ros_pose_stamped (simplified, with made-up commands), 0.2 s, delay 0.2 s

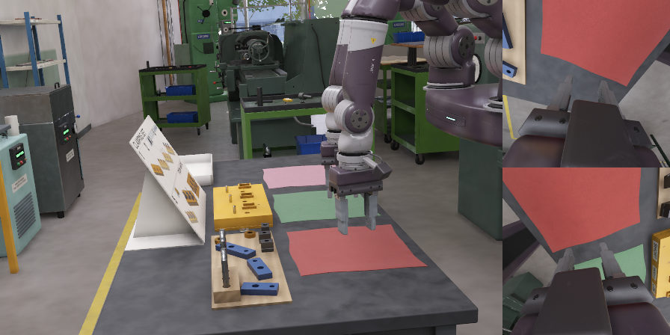R 388 3 102, -1 -1 -100, 98 -18 -1, 50. L 404 232 99, -1 0 -100, -98 -22 1, 50. Base. Camera 635 1330 506, -2 -97 -24, -100 4 -6
right_pose: {position: {x: 0.3881, y: 0.0035, z: 0.1022}, orientation: {x: -0.768, y: -0.640, z: 0.007, w: 0.002}}
right_gripper: {position: 0.0499}
left_pose: {position: {x: 0.4037, y: 0.2318, z: 0.0989}, orientation: {x: 0.780, y: -0.625, z: -0.002, w: 0.004}}
left_gripper: {position: 0.0501}
base: {forward: 0.0000, left: 0.0000, turn_left: 0.000}

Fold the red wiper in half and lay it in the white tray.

right_pose: {position: {x: 0.3937, y: 0.0125, z: 0.0771}, orientation: {x: -0.705, y: -0.709, z: 0.002, w: 0.003}}
left_pose: {position: {x: 0.3930, y: 0.2152, z: 0.0777}, orientation: {x: 0.720, y: -0.694, z: -0.002, w: 0.002}}
